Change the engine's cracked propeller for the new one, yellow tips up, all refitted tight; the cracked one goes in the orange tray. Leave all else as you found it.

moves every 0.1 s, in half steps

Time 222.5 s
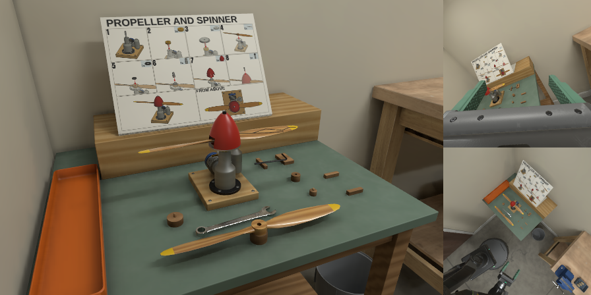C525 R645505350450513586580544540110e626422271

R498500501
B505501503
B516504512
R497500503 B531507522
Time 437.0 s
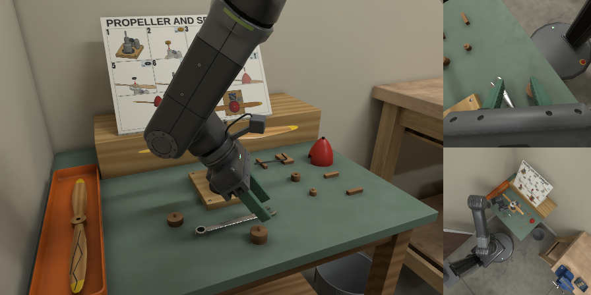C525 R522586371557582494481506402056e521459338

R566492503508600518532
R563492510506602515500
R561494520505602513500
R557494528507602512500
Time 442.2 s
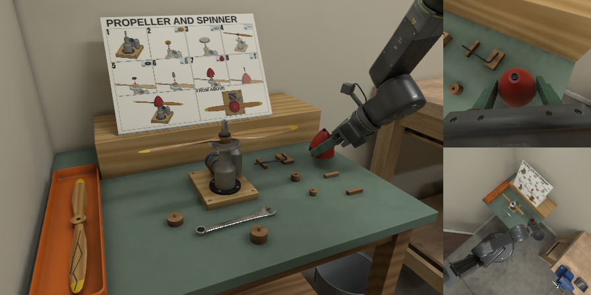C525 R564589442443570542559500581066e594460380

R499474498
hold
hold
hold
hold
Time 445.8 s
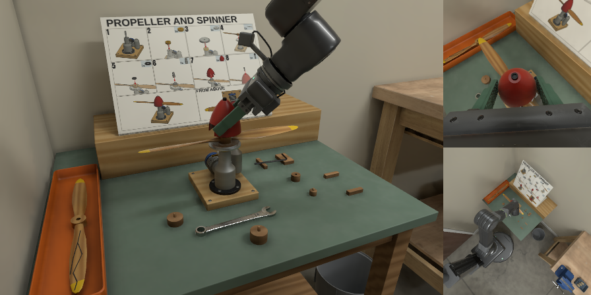C525 R499557403430570514520500598066e562438346

hold
hold
R503502497
R503506497
R501508497
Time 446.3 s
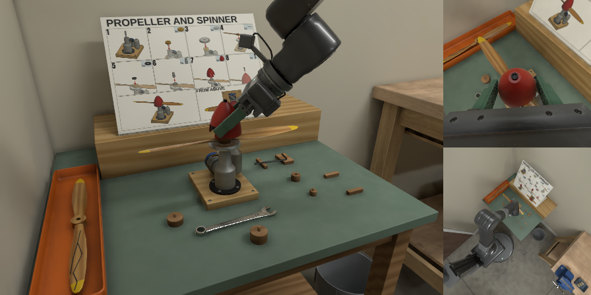C525 R499558403430570514520500598066e562438346

R501508497
R501508497
R501510497
R501510497
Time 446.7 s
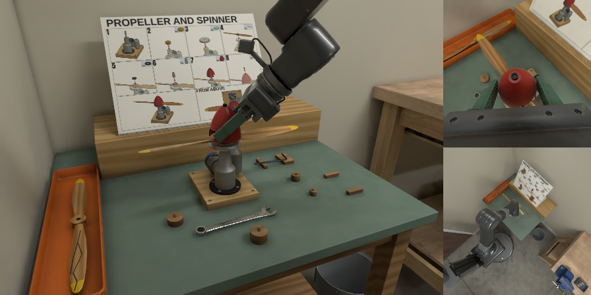C525 R499560403430570514520500598066e561439348

R502510499
R502508499
R502506499
R501502497
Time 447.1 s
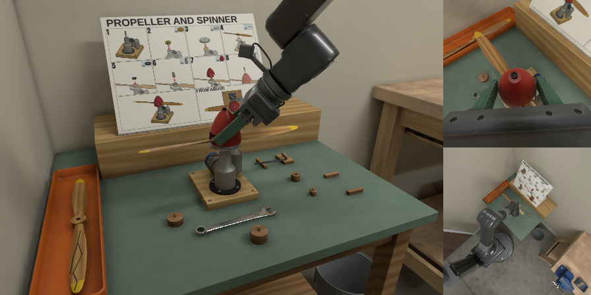C525 R499562403430570514520500598066e561440349

R501502497
hold
R502500499
R502500499
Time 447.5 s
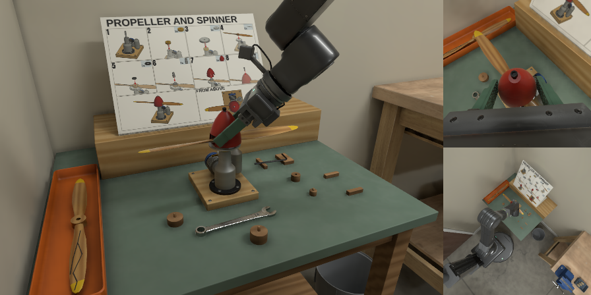C525 R499563403430570514520500598066e560440350

R501502497
R501504497
R501506497
hold
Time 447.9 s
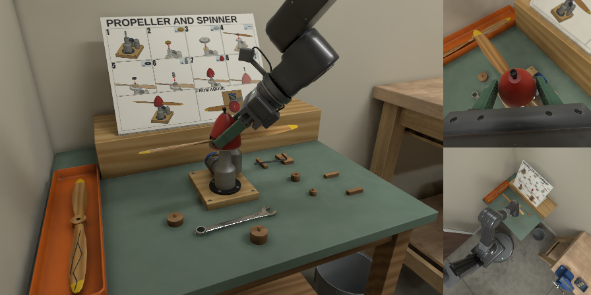C525 R499564403430570514520500598066e560441351

R502500499
R502500499
hold
hold
R502500499500500500522
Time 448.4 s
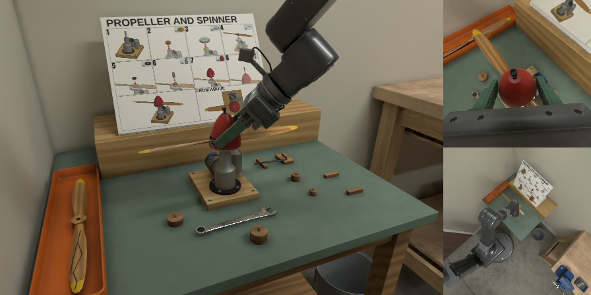C525 R499564403430570514520500598066e560441351

hold
hold
hold
hold
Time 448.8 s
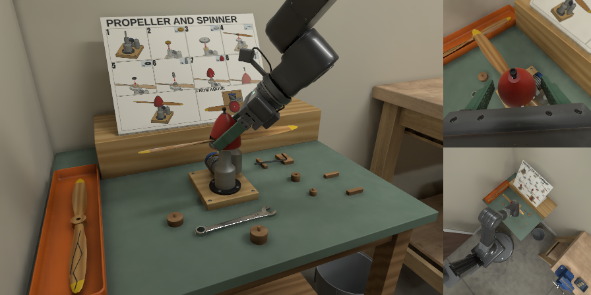C525 R499564403430570514519500598088e560441351

hold
hold
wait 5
R503490497
R511468495
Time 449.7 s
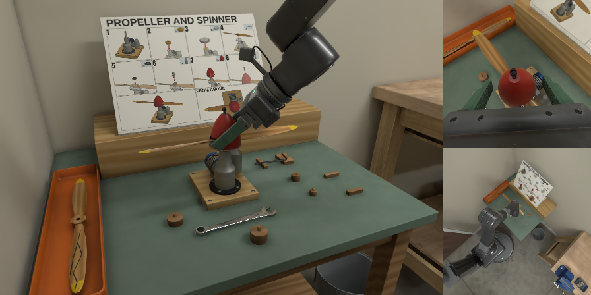C525 R499563403430570514520500598088e560441350

R517444495504498498460
R522426495509492496460
R517430495520478491460
R509458496541452483460
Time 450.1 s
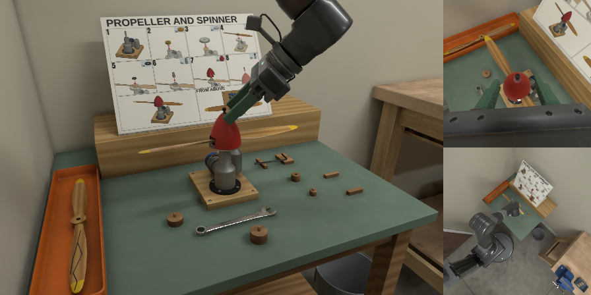C525 R503549402432572514507488599050e566434340

R502484499557432476460
R500494500565424473470
R502494499563420474500
R501494497560418473500
